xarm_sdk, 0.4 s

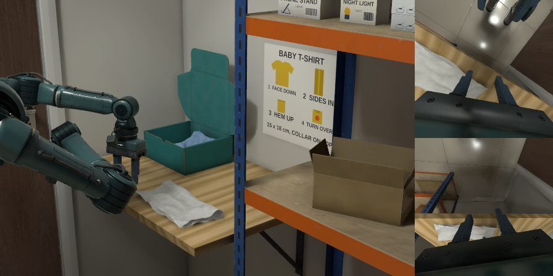R 403 42 78, 39 11 -91, -32 95 -2, 50. L 523 89 80, -7 -4 -100, -35 94 -1, 51. Base. Camera -267 -1405 754, 56 77 -31, 81 -59 -1
right.set_servo_cartesian([403.4, 42.1, 77.7, -178.5, 23.8, -160.8])
right.set_gripper_position(384)
left.set_servo_cartesian([523.5, 88.8, 79.9, -179.2, -4.5, -159.5])
left.set_gripper_position(391)
base.move(0.0, 0.0, 0.0)

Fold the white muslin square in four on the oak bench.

right.set_servo_cartesian([401.3, 47.3, 76.7, -179.7, 24.1, -163.3])
left.set_servo_cartesian([522.8, 86.9, 78.9, -179.6, -4.9, -162.5])
